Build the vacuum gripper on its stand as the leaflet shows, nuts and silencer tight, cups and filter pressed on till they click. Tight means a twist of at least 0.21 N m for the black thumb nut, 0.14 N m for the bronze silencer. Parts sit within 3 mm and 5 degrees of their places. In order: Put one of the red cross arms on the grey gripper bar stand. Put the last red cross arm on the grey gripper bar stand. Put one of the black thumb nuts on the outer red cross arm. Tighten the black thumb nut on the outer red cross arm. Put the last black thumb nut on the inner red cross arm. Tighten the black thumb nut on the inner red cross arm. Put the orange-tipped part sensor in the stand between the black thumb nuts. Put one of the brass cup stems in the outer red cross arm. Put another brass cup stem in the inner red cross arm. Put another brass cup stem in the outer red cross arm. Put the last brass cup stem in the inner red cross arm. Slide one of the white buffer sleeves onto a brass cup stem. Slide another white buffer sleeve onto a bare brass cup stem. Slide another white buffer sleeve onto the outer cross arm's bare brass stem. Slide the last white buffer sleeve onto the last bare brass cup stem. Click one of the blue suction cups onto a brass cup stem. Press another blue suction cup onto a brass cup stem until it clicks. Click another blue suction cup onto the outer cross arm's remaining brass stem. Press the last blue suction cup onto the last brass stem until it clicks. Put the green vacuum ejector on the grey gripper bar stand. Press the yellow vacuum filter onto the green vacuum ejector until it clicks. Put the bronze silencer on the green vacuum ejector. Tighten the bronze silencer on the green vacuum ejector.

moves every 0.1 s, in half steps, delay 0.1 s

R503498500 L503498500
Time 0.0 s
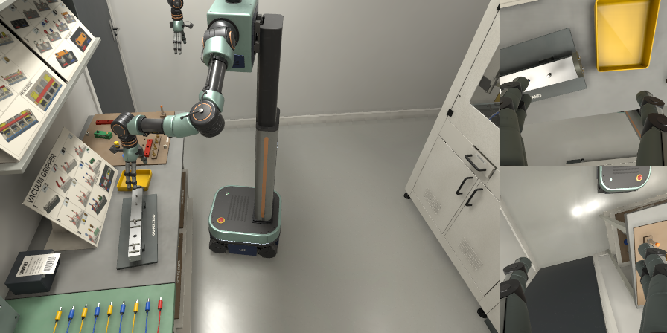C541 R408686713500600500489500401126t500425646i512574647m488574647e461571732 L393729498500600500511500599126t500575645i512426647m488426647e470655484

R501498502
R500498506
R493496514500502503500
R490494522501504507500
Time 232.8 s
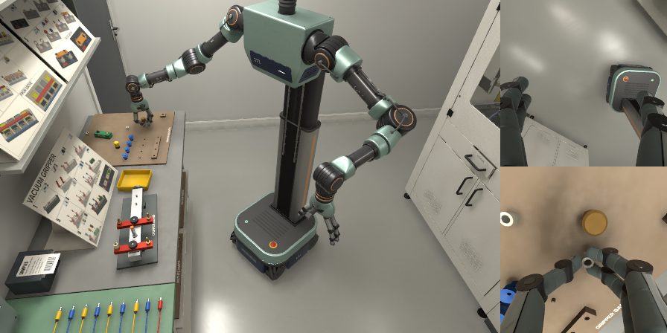C541 R365747621504600504573494568003t500490645i512511645m488511646e438672639 L563729432500600500432500574126t500575645i512426647m488426647e625655480

R496398495500486500500t500506498m500494498
R490404488500486500500t500507497i500496499m500493497
R476438476499488498500t500508497i500495499
R470472468499492498500m500494498
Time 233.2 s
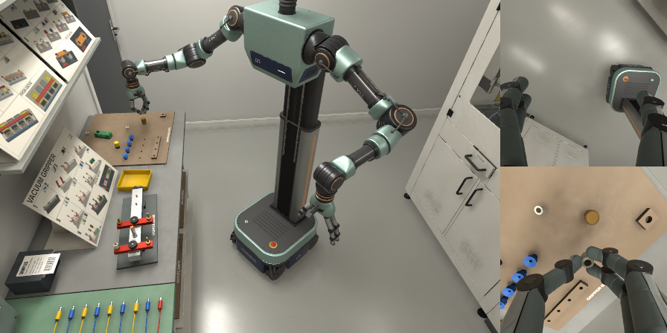C541 R364729619503600505567494574003t500491645i512511646m488510646e435668642 L564729432500600500432500574126t500575645i512426647m488426647e625655480

R481492474
R493496492500498500500i500494498
hold
R504498505
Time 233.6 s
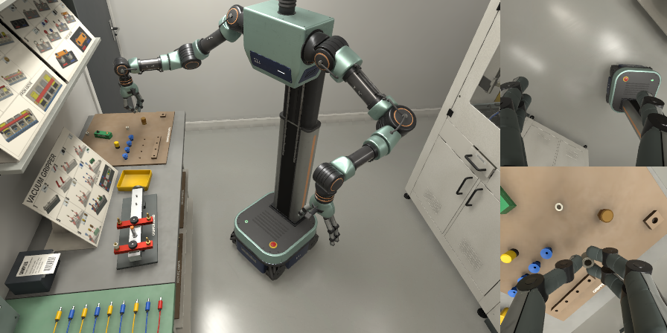C541 R360728614504600505564494576003t500491645i512511646m488510647e433667637 L563729432500600500432500574126t500575645i512426647m488426647e625654480

hold
hold
hold
hold
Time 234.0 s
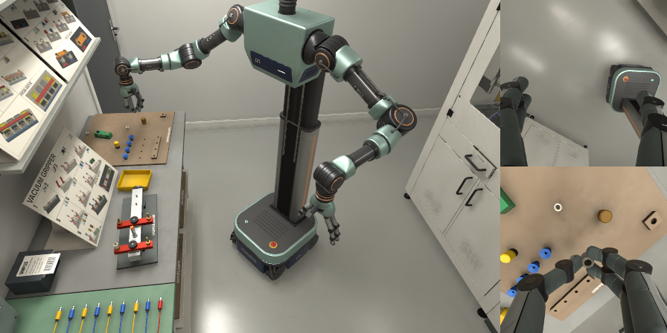C541 R360728615504600504564494576003t500491645i512511646m488510647e433667637 L563729432500600500432500574126t500575645i512426647m488426647e625655480

hold
R501498502
hold
hold
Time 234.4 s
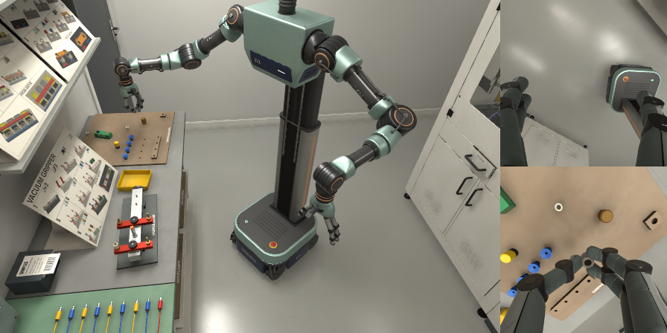C541 R360728615504600504564494576003t500491645i512511646m488510647e433667637 L564729432500600500432500574126t500575645i512426647m488426647e625655480

B501501503
B505503511
B510506524
B516509537
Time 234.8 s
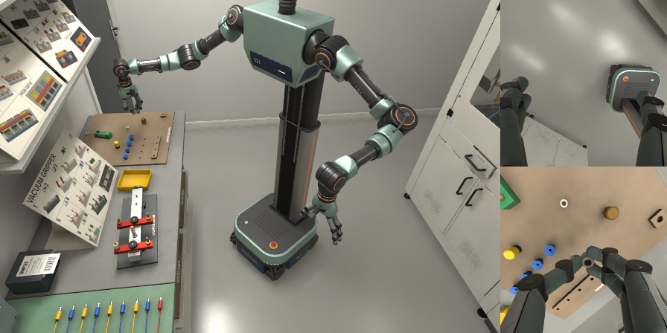C541 R358728603504600504561494579003t500491645i512511646m488510647e431667631 L570728430500600500429500570126t500575645i512426647m488426647e628655481

B520512548
B524515558
B527517566
R506496500501500502500 B530519573
